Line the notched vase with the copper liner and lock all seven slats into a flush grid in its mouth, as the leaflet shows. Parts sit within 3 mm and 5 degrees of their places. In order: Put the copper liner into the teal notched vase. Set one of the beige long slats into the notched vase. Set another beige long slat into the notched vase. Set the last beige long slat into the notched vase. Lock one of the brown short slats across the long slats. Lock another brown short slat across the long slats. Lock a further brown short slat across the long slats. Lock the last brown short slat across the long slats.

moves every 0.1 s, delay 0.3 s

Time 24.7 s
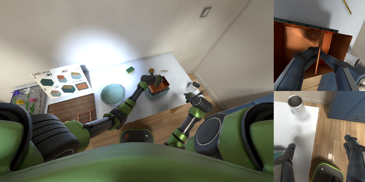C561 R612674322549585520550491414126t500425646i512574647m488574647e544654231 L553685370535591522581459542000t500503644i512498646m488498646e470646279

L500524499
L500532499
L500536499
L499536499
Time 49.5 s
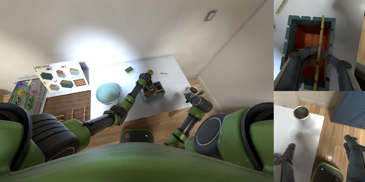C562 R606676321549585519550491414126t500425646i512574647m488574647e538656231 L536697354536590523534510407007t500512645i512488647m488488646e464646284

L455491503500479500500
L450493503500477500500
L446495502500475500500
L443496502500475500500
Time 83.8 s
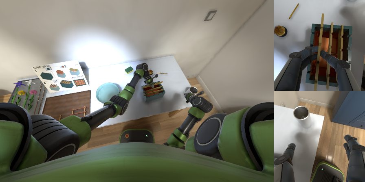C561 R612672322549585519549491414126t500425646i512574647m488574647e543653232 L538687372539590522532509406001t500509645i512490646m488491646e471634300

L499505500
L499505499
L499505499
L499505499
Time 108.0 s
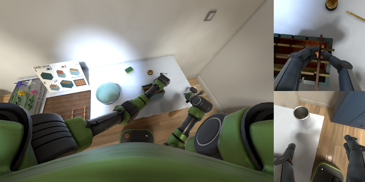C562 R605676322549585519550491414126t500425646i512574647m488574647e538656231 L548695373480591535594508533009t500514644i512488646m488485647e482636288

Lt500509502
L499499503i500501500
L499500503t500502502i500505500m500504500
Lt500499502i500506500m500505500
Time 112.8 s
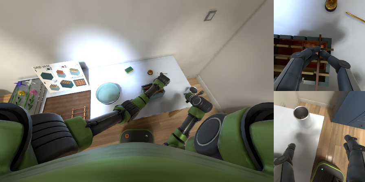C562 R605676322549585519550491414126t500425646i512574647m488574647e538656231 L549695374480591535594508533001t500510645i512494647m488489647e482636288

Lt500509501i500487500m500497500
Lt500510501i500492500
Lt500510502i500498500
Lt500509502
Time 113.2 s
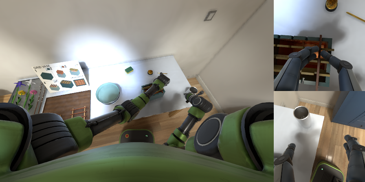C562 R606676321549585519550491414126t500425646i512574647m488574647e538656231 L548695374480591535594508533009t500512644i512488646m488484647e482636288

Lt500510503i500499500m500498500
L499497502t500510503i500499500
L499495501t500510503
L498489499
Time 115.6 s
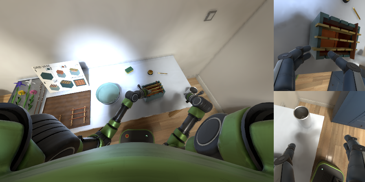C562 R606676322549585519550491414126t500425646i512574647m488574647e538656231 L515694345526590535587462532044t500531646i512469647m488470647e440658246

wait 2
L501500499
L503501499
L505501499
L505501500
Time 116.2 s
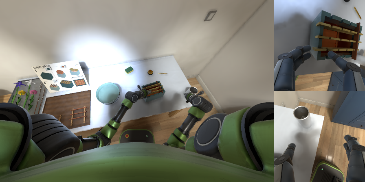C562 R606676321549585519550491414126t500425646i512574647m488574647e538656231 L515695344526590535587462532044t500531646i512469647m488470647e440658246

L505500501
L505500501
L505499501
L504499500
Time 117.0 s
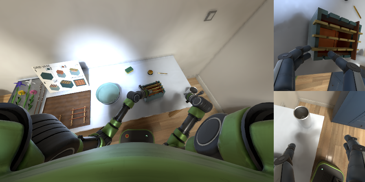C562 R606676321549585519550491414126t500425646i512574647m488574647e538656231 L518696345526590535587462532044t500531646i512469647m488470647e441658248

L500499499
L501499499
L502499500
hold
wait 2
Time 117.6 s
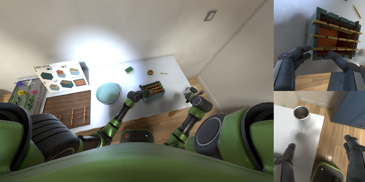C562 R606676321549585519550491414126t500425646i512574647m488574647e538656231 L519696345526590535587462532044t500531646i512469647m488470647e441658248

L499496499t500496500m500504500
L497492498t500488500m500512500
L491485499500499501500t500488500m500512500
L483481502500497501500t500500499i500502500m500500499
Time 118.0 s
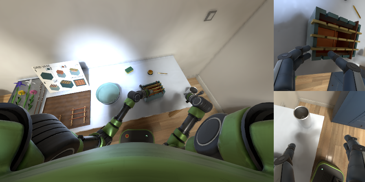C562 R606676321549585519550491414126t500425646i512574647m488574647e538656231 L519696345526590535587462532045t500531646i512469647m488470647e441658249

L472479508500494502500t500500499i500507500m500501499
L461482514499490503500t500498499i500509499m500502499
L450488520499487504500t500497500i500503500m500503500
L442493523499484505500t500497500i500505500m500504500
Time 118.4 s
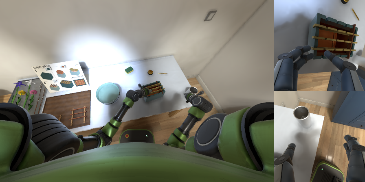C562 R606676321549585519550491414126t500425646i512574647m488574647e538656231 L516691346525590536587463534032t500523645i512470647m488477646e441658248

L437497522498483505500t500497501m500504501
L435499520498483506500i500505500
L435499516498484505500i500505500
L434499513498485505500i500504500
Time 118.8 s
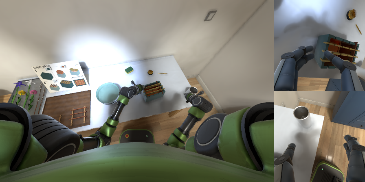C562 R606676321549585519550491414126t500425646i512574647m488574647e538656231 L499688353515592537582467547024t500520645i512477646m488480646e440658247

L433498509498485505500t500496499i500502500m500503499
L432497507498485505500t500499500i500502500m500501500
L431496504498486505500t500501500
L431496501498486505500
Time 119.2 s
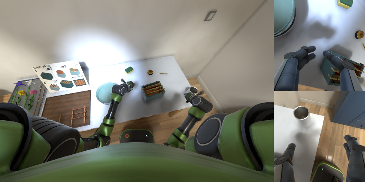C562 R606676321549585519550491414126t500425646i512574647m488574647e538656231 L477687358504593536574473562018t500518646i512482646m488483647e439658246

L431496497497486504500t500501500
L432497494497486504500
L432498491497487504500
L432499488497487504500
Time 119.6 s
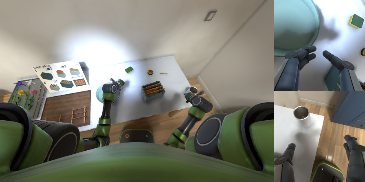C562 R606676321549585519550491414126t500425646i512574647m488574647e538656231 L454686360493594534564478574017t500518645i512484646m488484647e439658244

L432499485497487504500
L432500482497487504500
L434500479497487503500
L435500477496487503500
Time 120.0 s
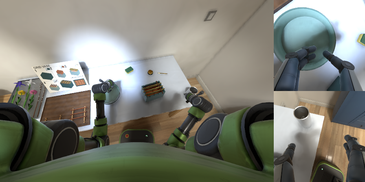C562 R606676321549585519550491414126t500425646i512574647m488574647e538656231 L431686357485595529552483584017t500518645i512484646m488484647e440658243

L437501474496487503500
L438502472496487503500
L440506469496487503500
L442510466496487503500
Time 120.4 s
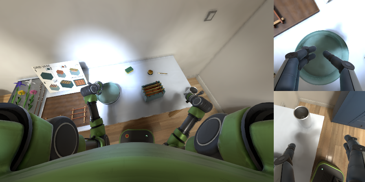C562 R606676321549585519550491414126t500425646i512574647m488574647e538656231 L408686350479595522540487591017t500518645i512484646m488484647e440658243

L444515463496486503500
L447519461496486502500
L449521459496486502500
L451522458495486502500
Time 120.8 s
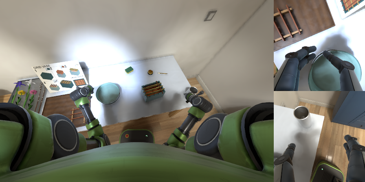C562 R606676321549585519550491414126t500425646i512574647m488574647e538656231 L388689340474595515526492596017t500518645i512484646m488484647e441658243

L453522455495486502500
L455522452495485502500
L459523450495484502500
L463524449495484502500
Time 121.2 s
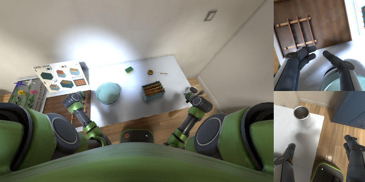C562 R606676321549585519550491414126t500425646i512574647m488574647e538656231 L371696326471595505510497599017t500518645i512484646m488484647e442658242

L468526450494485501500
L473527454495486501500
L479527463496489501500
L486525473497492501500
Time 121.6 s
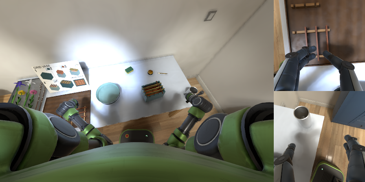C562 R606676321549585519550491414126t500425646i512574647m488574647e538656231 L357704309469595495492503600017t500518645i512484646m488484647e443658242

L492519484498495501500
L497513492
hold
hold
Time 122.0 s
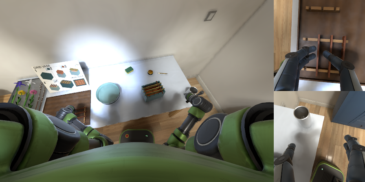C562 R606676322549585519550491414126t500425646i512574647m488574647e539656231 L350713297470594487480507598017t500518645i512484646m488484647e444658243

hold
L500500500
hold
hold
hold
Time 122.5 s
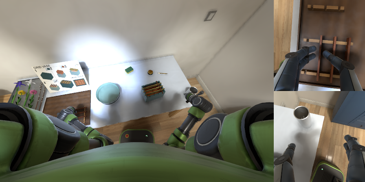C562 R606676322549585519550491414126t500425646i512574647m488574647e538656231 L349715296470594486478508597017t500518645i512484646m488484647e444658243

hold
hold
L501499499
hold
hold
L501500499
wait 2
L500504500
L500508499500500499500
L500514499
L500518499m500501499
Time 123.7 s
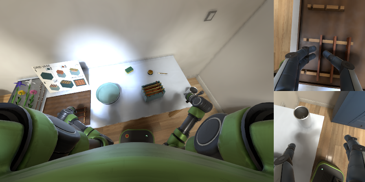C562 R606676322549585519550491414126t500425646i512574647m488574647e538656231 L350715296470594486478508597017t500518645i512484646m488484647e444658243

L500517499t500499500i500501500
L500513499
hold
hold
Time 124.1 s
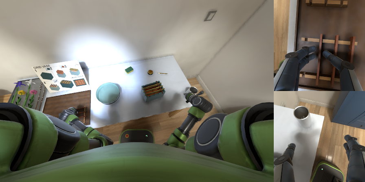C562 R606676322549585519550491414126t500425646i512574647m488574647e538656231 L350720296470594485478508597016t500518645i512484646m488484646e444658243

hold
Lt500496500i500504500m500503500
Lt500495500m500504500
Lt500495500i500505500
Lt500495500i500505500m500504500
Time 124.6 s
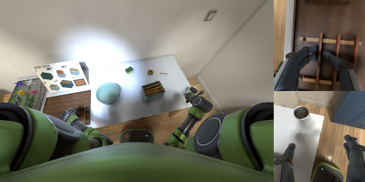C562 R606676322549585519550491414126t500425646i512574647m488574647e538656231 L350723296470594486478508597015t500517645i512485646m488485646e444658243

Lt500495500i500505500m500504500
Lt500501500i500505500m500504501
Li500500499m500504501
Lt500495498i500503499m500501499
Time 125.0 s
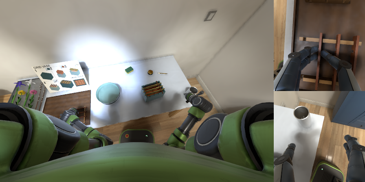C562 R606676322549585519550491414126t500425646i512574647m488574647e538656231 L350723296470594486478508597005t500512646i512490647m488489646e444658243

Lt500488496i500505498m500503498
Lt500484494i500509497m500507496
Lt500486494i500510496m500509496
Li500511495
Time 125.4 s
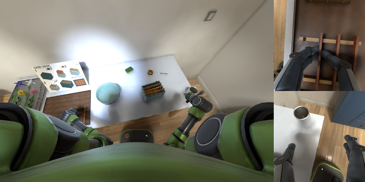C562 R606676322549585519550491414126t500425646i512574647m488574647e538656231 L349723296470594486478508597003t500512646i512491647m488492647e444658243

hold
hold
L501496499
L502491500
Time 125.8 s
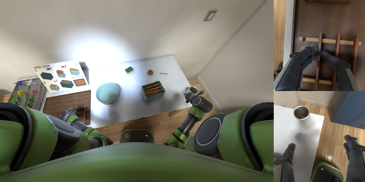C562 R606676321549585519550491414126t500425646i512574647m488574647e539656231 L350723296470594486478508597001t500509645i512491647m488491646e444658243

L506483503500501500500
L512476508500503500500
L521468514500506500500
L530464520500508500500
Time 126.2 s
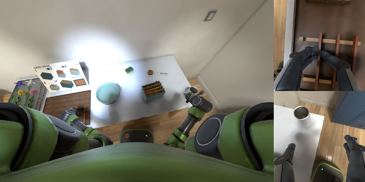C562 R606676321549585519550491414126t500425646i512574647m488574647e539656231 L350722296470594486478508597001t500509645i512491647m488491646e444658243

L537461525500510500500
L543461528500511500500
L546461530500512501500
L548461531500512500500
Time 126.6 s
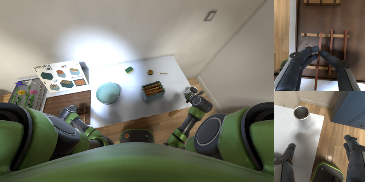C562 R606676322549585519550491414126t500425646i512574647m488574647e539656231 L355712300469594487484508598001t500509645i512491647m488491646e446658241

L549462531500512500500
L550464531500512500500
L553469531500512500500t500488494m500510495
L555475531500512500500
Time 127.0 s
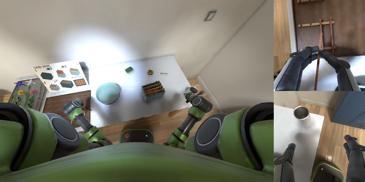C562 R606676321549585519550491414126t500425646i512574647m488574647e538656231 L370699310467594491497508600001t500509645i512491647m488491646e448657236

L558483531500512500500
L559489531500513500500
L561494530500513500500
L562497530500513500500
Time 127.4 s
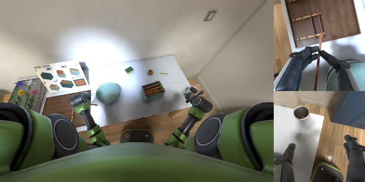C562 R606676322549585519550491414126t500425646i512574647m488574647e538656231 L387689321465594495511509599001t500509645i512491647m488491646e446657234

L564499529501513500500
L565500527501513499500
L565500526501513499500
L565500525500513500500
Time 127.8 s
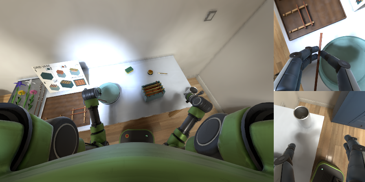C562 R606676322549585519550491414126t500425646i512574647m488574647e538656231 L407686332464593500525510596001t500509645i512491647m488491646e442657235

L565501523500513500500
L564501522500513500500
L565501521500513499500
L566501521501513499500
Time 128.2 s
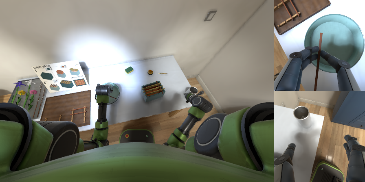C562 R606676321549585519550491414126t500425646i512574647m488574647e538656231 L429686341464593506539509592001t500509645i512491647m488491646e439658240

L567501520501514500500
L567501519501514500500
L567501518500514500500
L567501517500514499500t500489495
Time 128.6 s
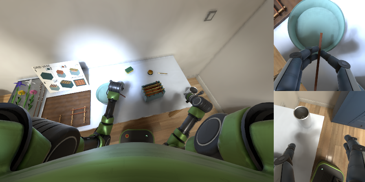C562 R606676321549585519550491414126t500425646i512574647m488574647e538656231 L451686349465593511552510585001t500509645i512491647m488491646e440658248

L567501516500514499500
L567501516501514499500
L567501515501514500500
L567501515501515500500
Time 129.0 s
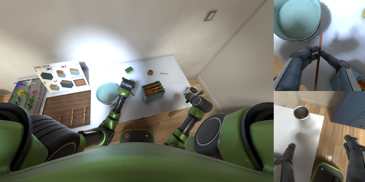C562 R606676321549585519550491414126t500425646i512574647m488574647e538656231 L473687356466592517565510575001t500509645i512491647m488491646e445657258

L567501514501515500500
L567501513500515500500
L564501512500515499500
L561500511501514499500
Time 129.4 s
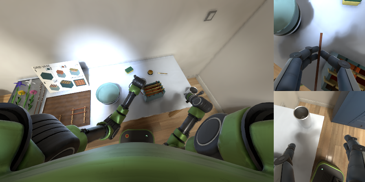C562 R606676321549585519550491414126t500425646i512574647m488574647e538656231 L496687362469592523576510564001t500509645i512491647m488491646e454654267

L555500509501513499500
L549500508501512500500
L541502506501510500500
L534503505500509499500
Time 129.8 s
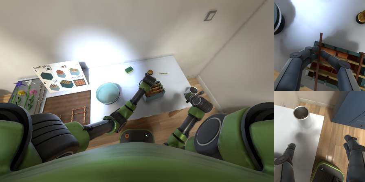C562 R606676321549585519550491414126t500425646i512574647m488574647e538656231 L518688366473592528586510550001t500509645i512491647m488491646e464649276

L526505503500507499500
L519506502500505499500
L511506501
L505505500
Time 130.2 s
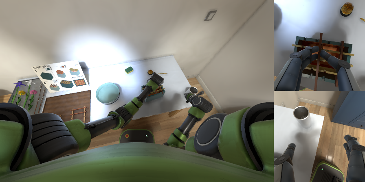C562 R606676321549585519550491414126t500425646i512574647m488574647e538656231 L533689369476592532591511539001t500509645i512491647m488491646e472644281

hold
hold
hold
hold
